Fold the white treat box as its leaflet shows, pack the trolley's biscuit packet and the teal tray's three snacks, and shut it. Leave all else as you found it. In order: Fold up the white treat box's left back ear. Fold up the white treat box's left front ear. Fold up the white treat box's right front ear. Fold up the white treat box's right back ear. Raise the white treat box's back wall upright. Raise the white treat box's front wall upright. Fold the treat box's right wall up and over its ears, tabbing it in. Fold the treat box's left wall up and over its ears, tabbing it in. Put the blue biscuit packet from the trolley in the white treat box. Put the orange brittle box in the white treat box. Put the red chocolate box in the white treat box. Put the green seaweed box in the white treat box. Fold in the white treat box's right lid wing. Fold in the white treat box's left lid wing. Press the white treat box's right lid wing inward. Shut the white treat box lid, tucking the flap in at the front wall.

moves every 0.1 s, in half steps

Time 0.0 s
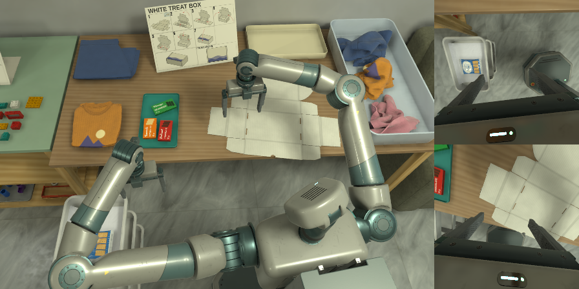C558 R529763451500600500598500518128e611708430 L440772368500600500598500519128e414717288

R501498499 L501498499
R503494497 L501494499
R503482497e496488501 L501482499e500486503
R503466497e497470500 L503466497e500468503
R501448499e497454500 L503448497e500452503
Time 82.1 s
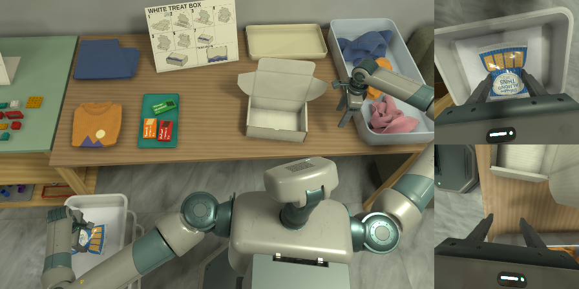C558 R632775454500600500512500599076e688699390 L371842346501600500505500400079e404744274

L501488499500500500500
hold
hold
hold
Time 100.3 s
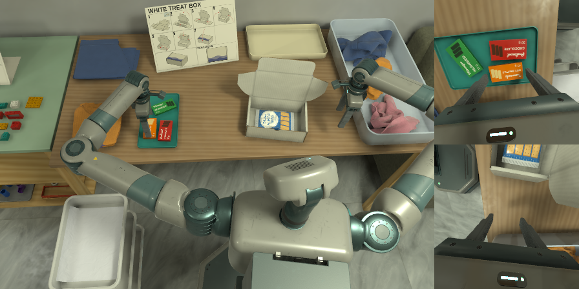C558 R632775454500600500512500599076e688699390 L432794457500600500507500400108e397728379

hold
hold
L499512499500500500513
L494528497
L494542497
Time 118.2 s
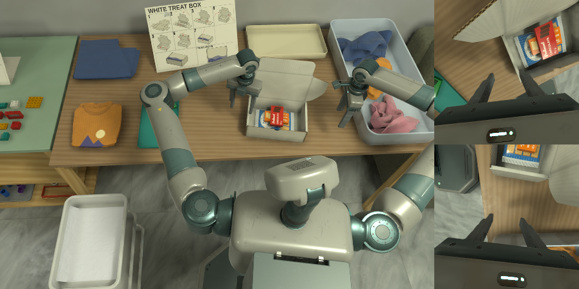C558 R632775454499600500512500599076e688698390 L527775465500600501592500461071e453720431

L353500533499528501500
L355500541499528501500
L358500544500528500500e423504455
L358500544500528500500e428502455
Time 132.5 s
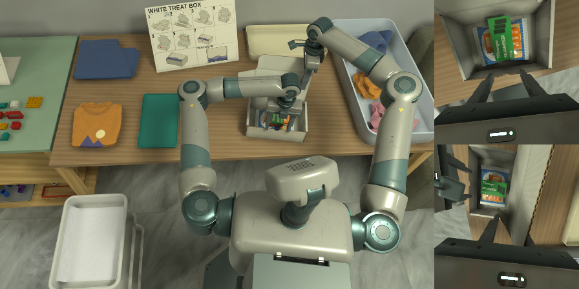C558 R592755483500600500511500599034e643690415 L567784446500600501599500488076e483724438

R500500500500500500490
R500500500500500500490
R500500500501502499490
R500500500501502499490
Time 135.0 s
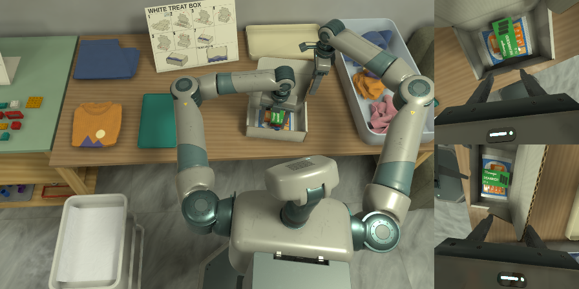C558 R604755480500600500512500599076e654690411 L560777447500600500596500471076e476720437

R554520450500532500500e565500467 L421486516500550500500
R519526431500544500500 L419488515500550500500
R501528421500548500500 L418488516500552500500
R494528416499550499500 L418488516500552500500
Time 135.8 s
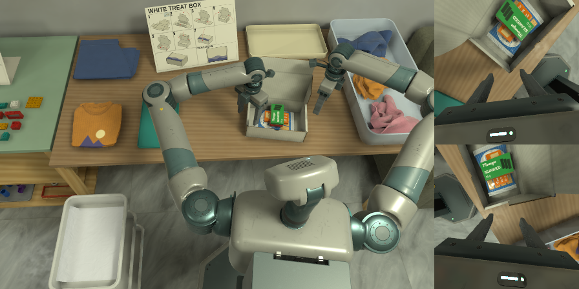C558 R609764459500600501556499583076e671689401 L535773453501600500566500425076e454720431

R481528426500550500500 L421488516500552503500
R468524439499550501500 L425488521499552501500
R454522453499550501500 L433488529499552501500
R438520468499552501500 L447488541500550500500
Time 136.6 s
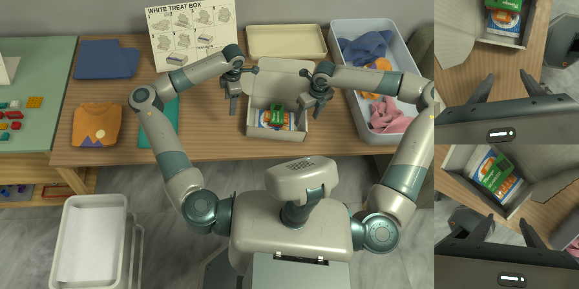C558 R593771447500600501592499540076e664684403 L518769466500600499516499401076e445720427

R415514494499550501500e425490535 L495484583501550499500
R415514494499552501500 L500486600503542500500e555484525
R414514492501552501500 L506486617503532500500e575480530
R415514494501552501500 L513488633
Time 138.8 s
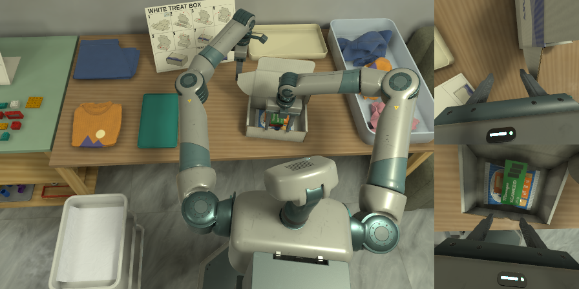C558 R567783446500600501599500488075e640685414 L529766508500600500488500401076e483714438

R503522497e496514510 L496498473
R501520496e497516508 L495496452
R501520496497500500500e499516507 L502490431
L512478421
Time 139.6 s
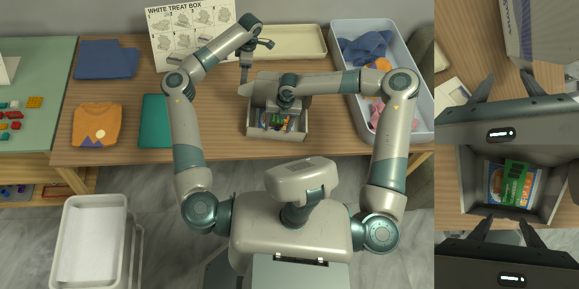C558 R567783445500600500599500488076e640685414 L534758491500600501488501401075e472711436

L591472467
L598486480
L596494495
L582498504
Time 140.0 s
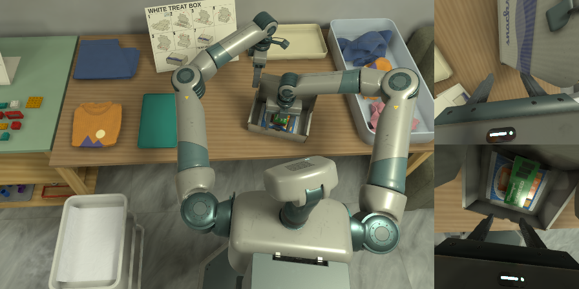C558 R567784446500600500599500487074e640685414 L546755489500600500487500401075e481706437

L558500505
hold
hold
L511502497
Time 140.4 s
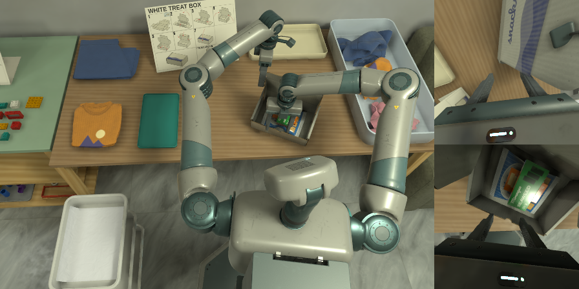C558 R568784446500600501599500487074e640685414 L551755490500600499487499401075e487706437

hold
hold
hold
hold
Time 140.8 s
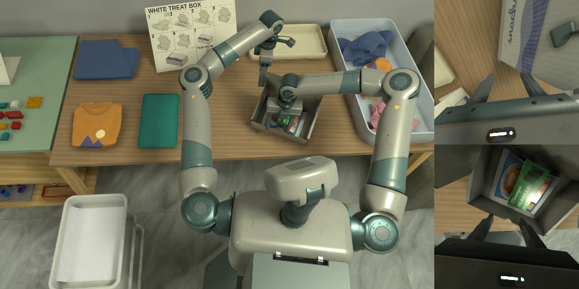C558 R568784446500600501599501488074e641685414 L551755490500600499487499401075e487706437

hold
L511504497501496501460
L511504497501496501460
L509504497501496501460
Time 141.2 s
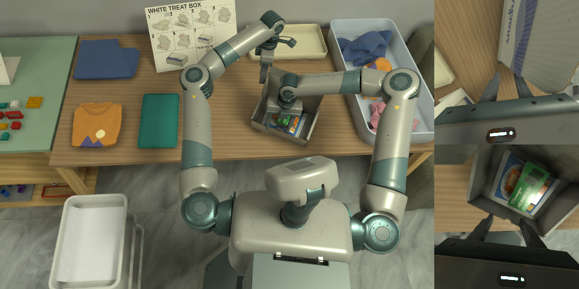C558 R567784446499600501599501488075e641685414 L552755489500600499487499401033e487706437

L503502500501498501471
hold
hold
hold
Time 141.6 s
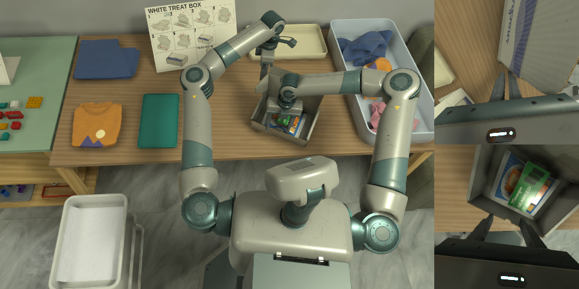C558 R567784446499600501599501488075e641686414 L552755489500600499488499401010e487706437

hold
hold
R499492496 L499500499501498501540
R500474494 L492500497501498501540
R509458497500488500500 L472500491501498501540
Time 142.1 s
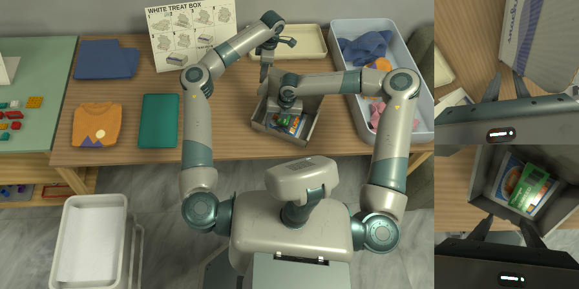C558 R567784446499600500599501488076e641685414 L552755490500600499488499401049e487706437

R520452500504476501500 L445500487501500501527
R531462500507462504500 L412498496e424506491
R535476502508456506500 L395492510e425500489
R540490503508452506500 L415460519504500499500e446480488
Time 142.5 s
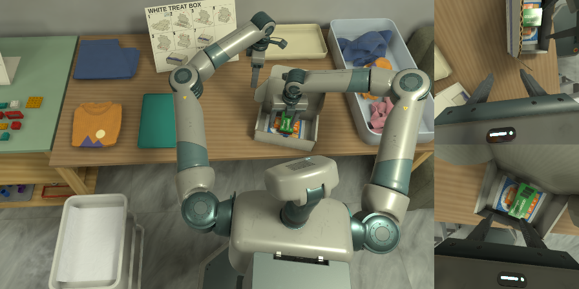C558 R571777446497600503600503504076e647683411 L541755489500600500488500401076e477706436

R541496505508452506500 L452422519507500499500
R542496503508450506500 L498390513513500499500
R542494503508450506500e560520481 L532376510514500500500
R542496503507450507500e557522481 L565382515514500500500
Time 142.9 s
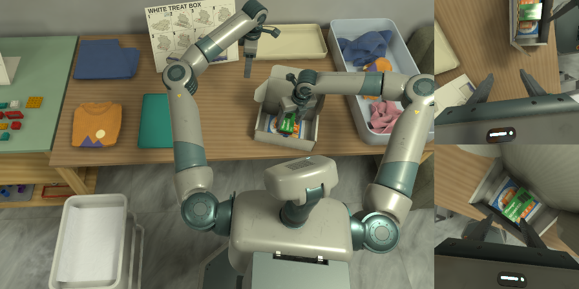C558 R577777447493600506595505531076e657686408 L536741492501600505488505401076e475699434

R541496505507450507500 L585394521514500500500
R541498505508450509500 L599404524513500499500
R540496503510452507500 L607412524516500499500
R541496502510452507500 L616430524516500499500
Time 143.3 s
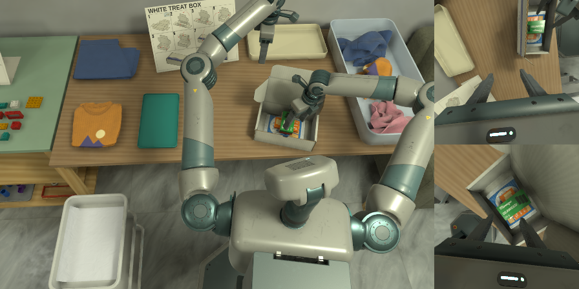C558 R584776448487599508583507556076e666690404 L550725496501599512488512401076e492689433

R540494500510452507500 L619452524516500499500
R540496500508450506500 L606476519514500497500
R538496502508450506500e548528475 L583492516
R538496502508450506500e545528475 L551500509
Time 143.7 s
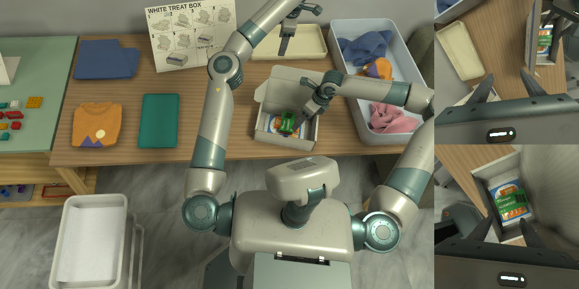C558 R590776448481598508565506576076e675694400 L568720500502598519488519402076e511685430

R537496503510452507500e544528474 L524500504
R538496502510452507500 L507498499503500500500
R538496502510452507500 L500498497503500500500
R540494500508450506500
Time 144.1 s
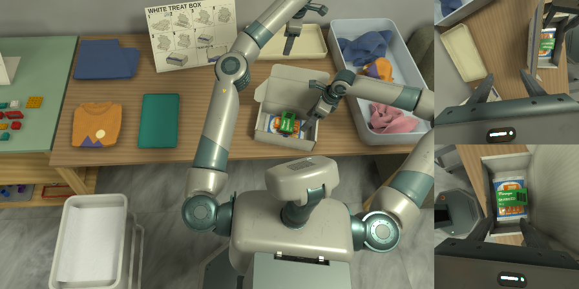C558 R596775449475597507542504591076e682698395 L571720500502598520488520403076e515685429

R538496505508452506500
R530508519507454507500
R522522537506462506500
R508530548504474504500e486532522
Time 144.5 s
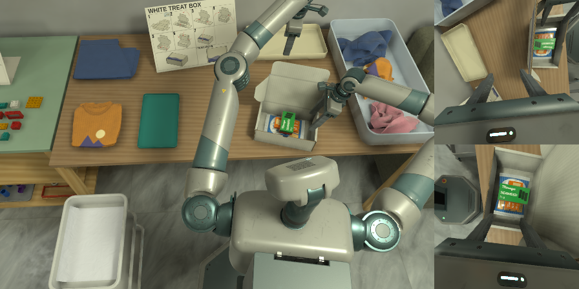C558 R602776451470595504518501598075e686704393 L571720500502598521488521403076e515685429

R498532549
R494526537
hold
hold
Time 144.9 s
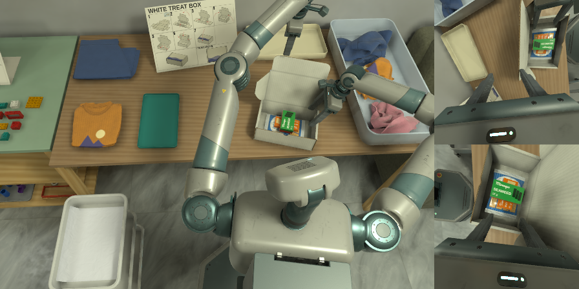C558 R603778458469595507513497599075e684706395 L571720500502598521488521403076e515685429

hold
R492516494
hold
hold
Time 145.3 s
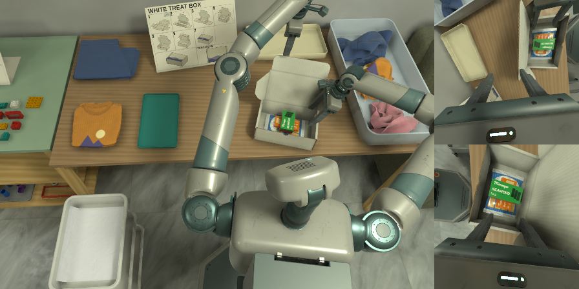C558 R603779459469595508514496599075e684706395 L571720500502598521488521403076e515685429

hold
R486500486494498500500
R476488479496500499500 L496500499
R459478464494504489500 L477498497497500500500e489496500
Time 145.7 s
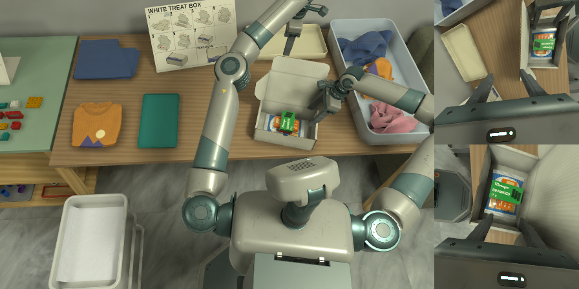C558 R602778458470595508514496599075e684705395 L571720500502598521488521403076e515685429

R444472451490510479500 L455498494494502500500
R433470443488518470500 L418496491490504501500
R431474441486524466500 L388500486487508501500
R445484453488532473500 L371514480483508503500
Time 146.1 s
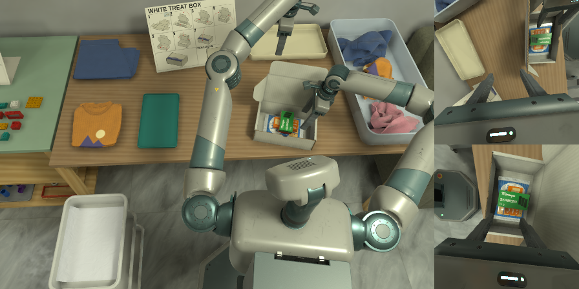C558 R592774451482598505521499598076e674697401 L562720500502599517486517402076e506685430

R461492466490540482500e438458528 L372532475483510503500e388524517
R475498477493546490500e459472515 L389562466480510503500e388528512
R482502484496548496500e470478510 L411588458480510503500e392540510
R483502486496548499500 L431612456483508503500e408556515
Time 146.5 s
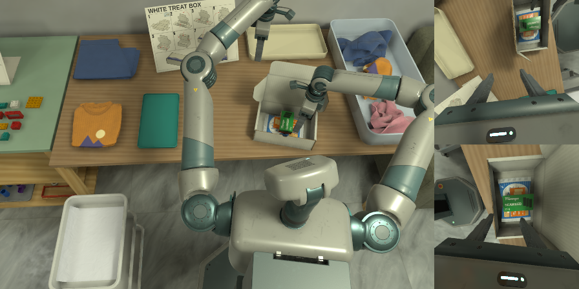C558 R587774446492600503543501590076e666690404 L544728496501600507481507402076e487689432

R485504487496548499500 L449624460486506503500e421570513
R485502487496550499500 L466632466489504503500e440576514
R486502489497550497500 L480632474e457576514
R485502487497550497500 L492614480
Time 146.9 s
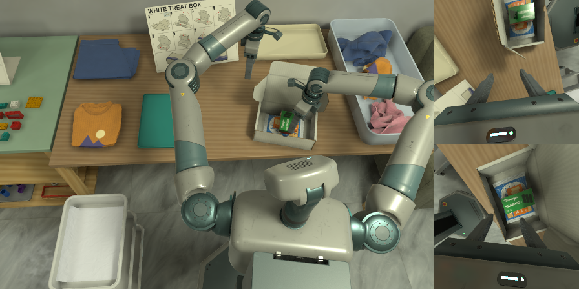C558 R585774445493600503566502575076e663687405 L537748491500600501478501402076e475699434

R485504487497548497500 L499588487
R485504487499548499500 L500554492
R486502489499548499500
R486502489499548499500
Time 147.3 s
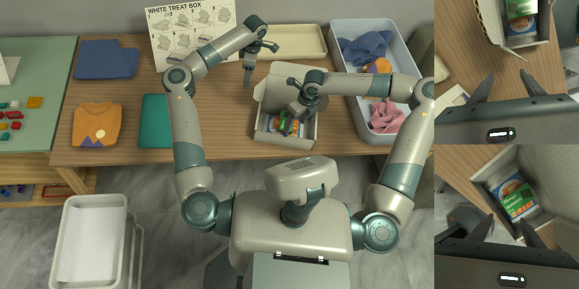C558 R582775443495600503583502555076e660685406 L537759489500600500478500402076e472706435

R486502489496548499500e476486507
R486504486496550499500
R485504487496550499500
R483502486497550497500
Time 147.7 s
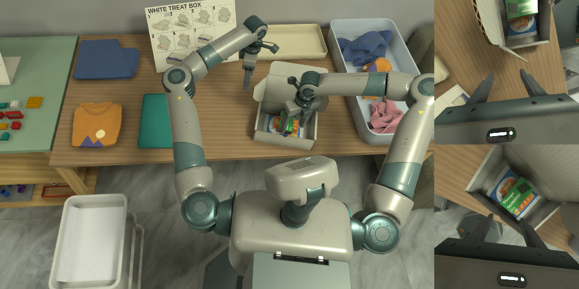C558 R580776441497600502595502531076e656683407 L537760489500600500478500402076e472706435

R485502487497548497500 L500498497
R485502487499548499500
R485504487499548499500
R486504486499548499500e474488505
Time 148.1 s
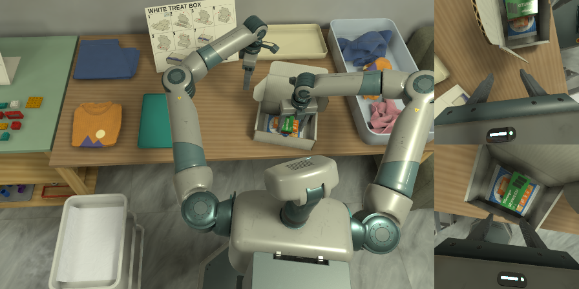C558 R578777440499600502600501505076e652680407 L537760489500600500478500402076e472706435

R486502486496546499500e472488505
R489502489496540499500
R490500493497532500500
R494500494
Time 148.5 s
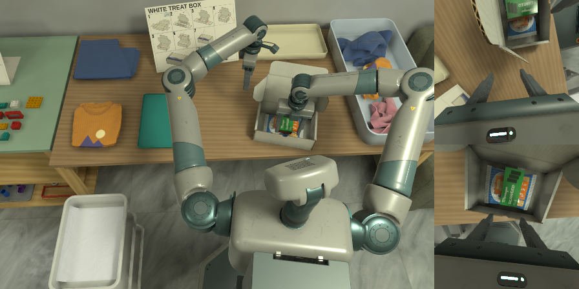C558 R576777438500600500598500482076e649678408 L537760489500600500478500402076e472706435

R497500494500510500500
hold
R500498497
hold
hold
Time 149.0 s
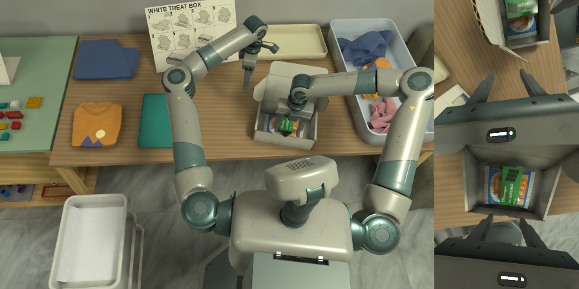C558 R575777438500600500597500478076e648678408 L537760489500600500478500402076e472706435

hold
hold
L503498497
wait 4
R499510499500498500500
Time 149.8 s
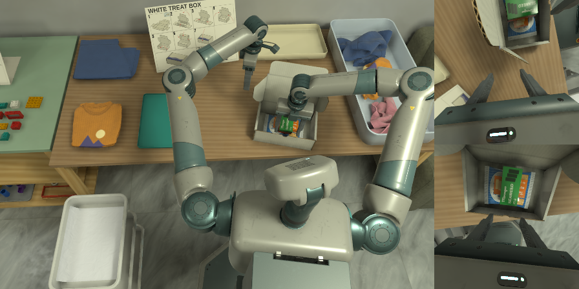C558 R575777438500600500598500478076e648678408 L537760489500600500478500402076e473706435

R499522499500496500500
R499534499
R499538499501496499500
R499536499
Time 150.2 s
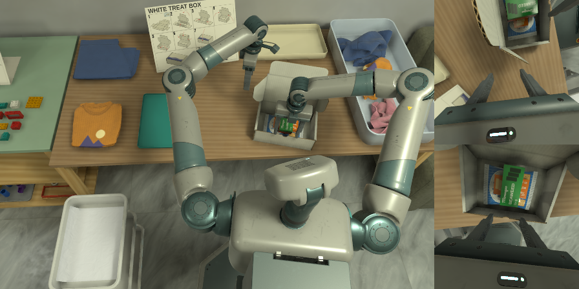C558 R575782438500600500598500480076e648680409 L537760489500600500478500402076e473706435

R499532496 L503496497
R500522497 L510488496500498500500
L521480496
L534476492499496499500
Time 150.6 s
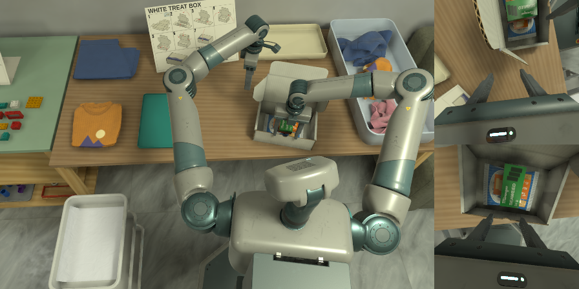C558 R575783438500600501598500480075e647681410 L538758489500600500479500402076e474705435

L545478489
L551484484
L555490482
L551496481
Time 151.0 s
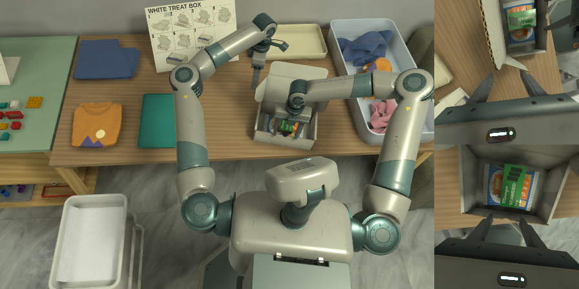C558 R575783438500600501598500480075e647681410 L545755487500600500480500402076e479704436

L547498482
L533500488
hold
hold
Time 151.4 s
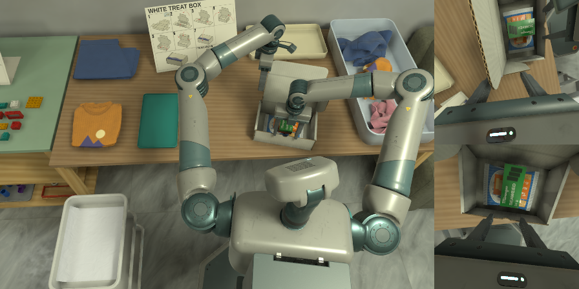C558 R575783438500600501598500480075e647681410 L551755485500600500480500402076e483704436

hold
hold
L513498499e514494500
L527498496e521494499
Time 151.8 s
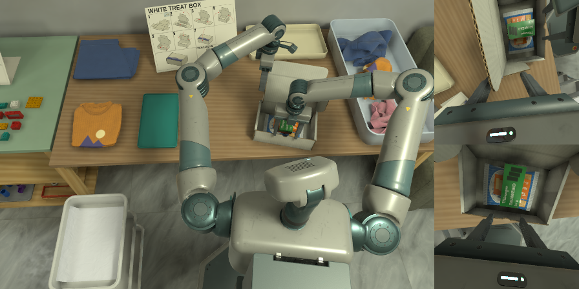C558 R575783438500600501598500480075e647681410 L552755484500600499480499402076e484704436

L544498493e537494500
L552498493
L554498492
L548498492
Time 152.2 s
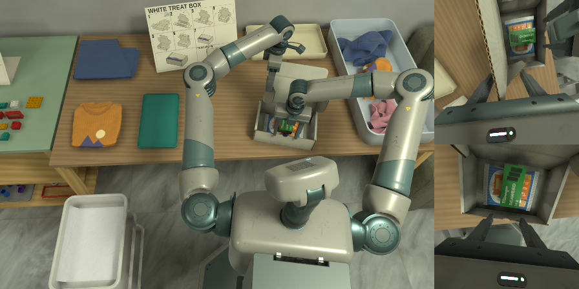C558 R575783438500600501598500480075e647681410 L560755483500600500480500402076e490703437

L534500495
L518500496
hold
hold
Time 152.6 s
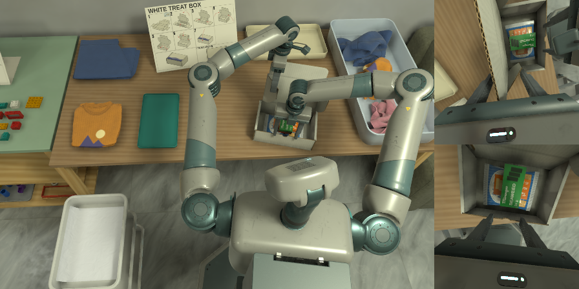C558 R575783438500600501598500480075e647681410 L563755483500600500480500402076e493703437

hold
L500500500501500499460
L500500500501500499460
L500500500500500500460
L499500501500500500464
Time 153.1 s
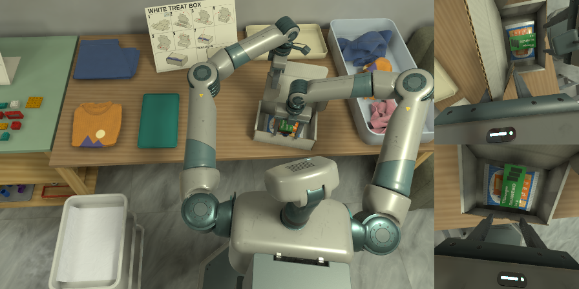C558 R575783438500600501598500480075e647681410 L563755483500600500480500402036e493703437

hold
hold
L499500501500500500497
hold
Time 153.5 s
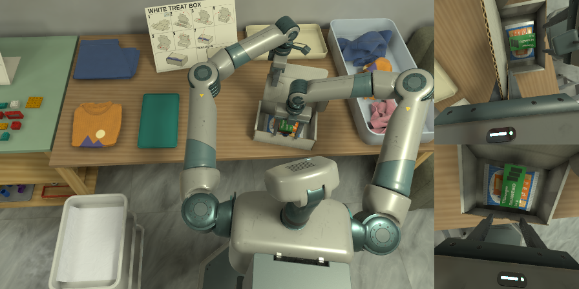C558 R575783438500600501598500480075e647681410 L563755483500600499479499402009e494703437

hold
L499500501503498500500
hold
hold
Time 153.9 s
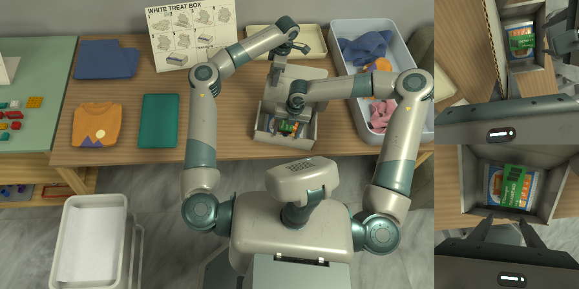C558 R575783438500600501598500480075e647681410 L563755482500600499480499402009e494703437

L500500503503500500504
hold
L500500503503500500497
hold
